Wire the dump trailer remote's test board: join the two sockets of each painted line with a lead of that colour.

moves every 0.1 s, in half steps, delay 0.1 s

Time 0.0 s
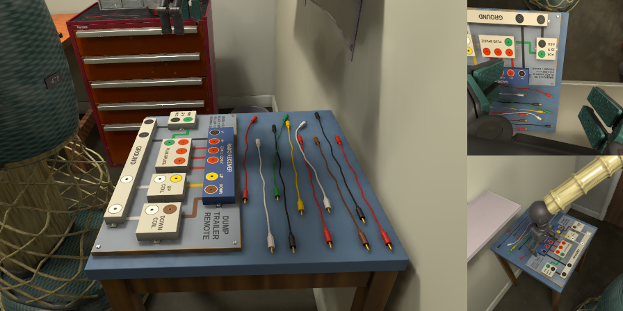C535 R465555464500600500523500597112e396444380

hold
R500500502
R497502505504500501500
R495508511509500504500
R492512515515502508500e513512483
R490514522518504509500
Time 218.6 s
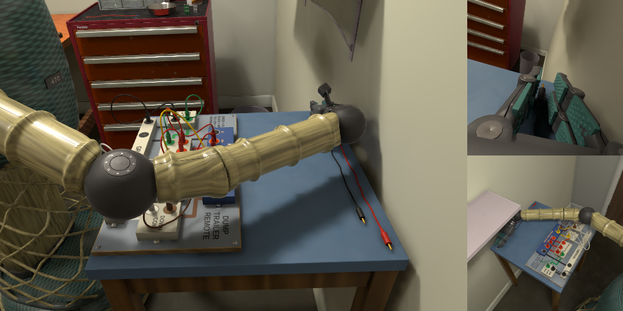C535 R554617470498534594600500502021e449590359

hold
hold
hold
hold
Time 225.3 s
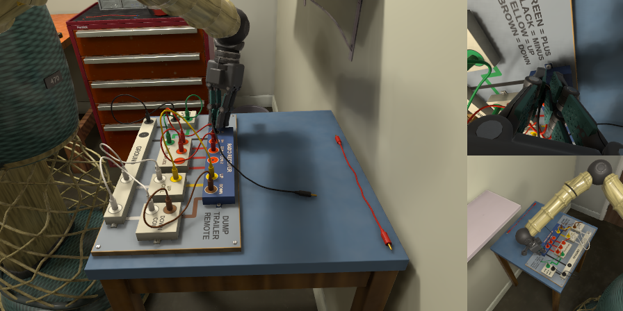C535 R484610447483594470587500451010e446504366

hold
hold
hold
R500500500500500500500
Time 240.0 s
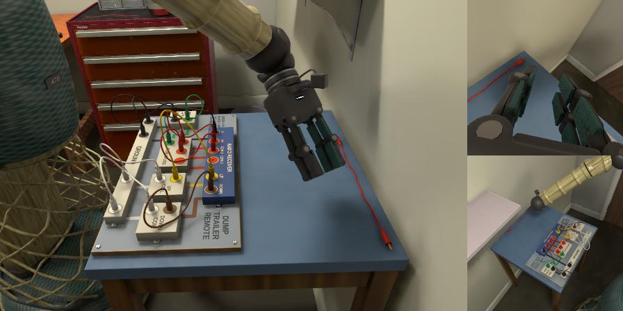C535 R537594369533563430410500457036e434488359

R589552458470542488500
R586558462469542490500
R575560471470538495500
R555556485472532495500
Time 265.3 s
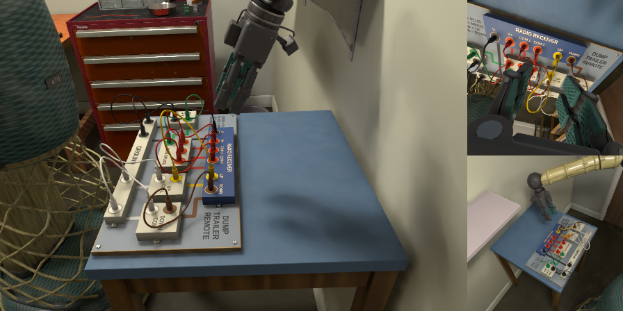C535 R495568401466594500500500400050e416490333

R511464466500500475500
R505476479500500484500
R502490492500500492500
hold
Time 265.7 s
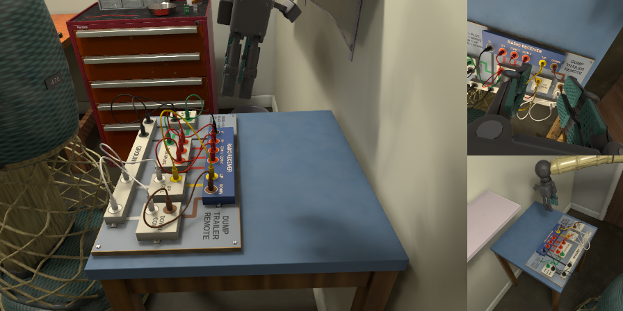C535 R497561395482598500501500400050e408488328

hold
R500500500
hold
hold
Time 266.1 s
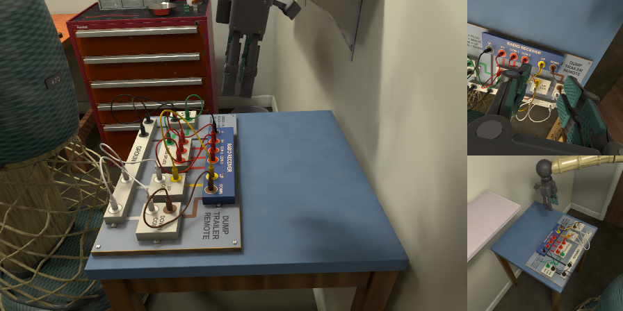C535 R497560395482598500501500400050e408488328

hold
hold
hold
hold
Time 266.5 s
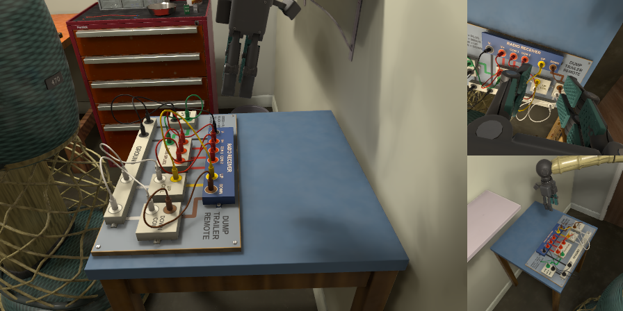C535 R497560395482598500500500400050e408488328

done
